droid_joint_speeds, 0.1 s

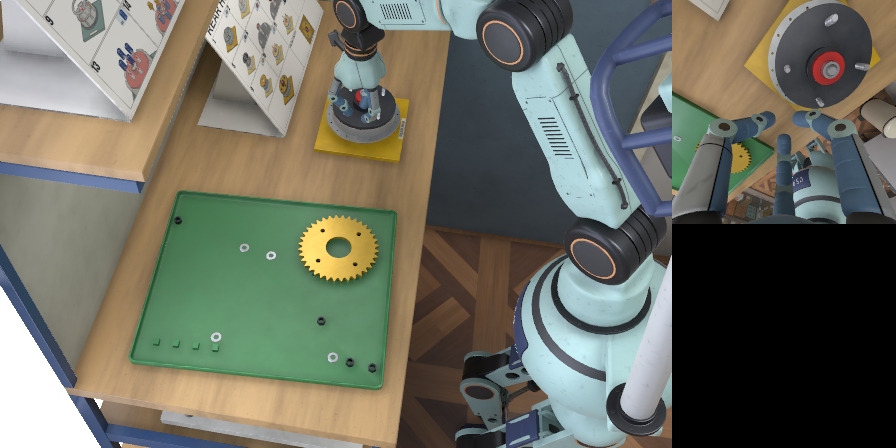R joints 35 26 90 4 59 130, 425 -301 134, -2 0 -100, -97 -22 2, 25, tips 0 -20 146, 18 10 147, -18 10 147. Torso joints 274. Base. Camera 290 795 1255, 9 -59 -81, -98 -17 1

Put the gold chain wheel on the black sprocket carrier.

[-0.47, -0.37, 0.56, -0.06, -0.24, 0.33, 0.83, 0.000, 0.000, 0.000, 0.000, 0.000, 0.000, 0.000, 0.000, 0.000, 0.000, 0.000, 0.000, 0.00]
